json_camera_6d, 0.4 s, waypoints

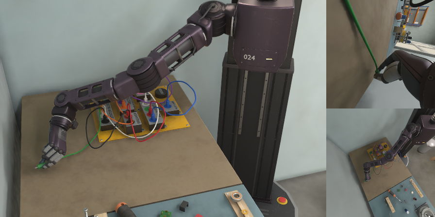R -359 166 1226, -67 75 -1, 56 49 -67, 2, tips 13 29 105, 13 49 105, 5 38 53, -8 35 47, -18 35 43. Base. Camera 829, -1 -84 -55
{"arm": {"position": [-0.359, 0.166, 1.226], "rotation": [0.491, 0.450, 0.746, 0.563, 0.490, -0.666], "gripper": 0.002, "thumb": [0.013, 0.029, 0.105], "index": [0.013, 0.049, 0.105], "middle": [0.005, 0.038, 0.053], "ring": [-0.008, 0.035, 0.047], "little": [-0.018, 0.035, 0.043]}, "base": [0.000, 0.000, 0.000]}

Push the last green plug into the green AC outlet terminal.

{"arm": {"position": [-0.358, 0.158, 1.226], "rotation": [0.505, 0.444, 0.740, 0.549, 0.497, -0.672], "gripper": 0.000, "thumb": [0.013, 0.041, 0.101], "index": [0.015, 0.039, 0.102], "middle": [0.005, 0.038, 0.053], "ring": [-0.008, 0.036, 0.046], "little": [-0.018, 0.034, 0.043]}, "base": [0.000, 0.000, 0.000]}
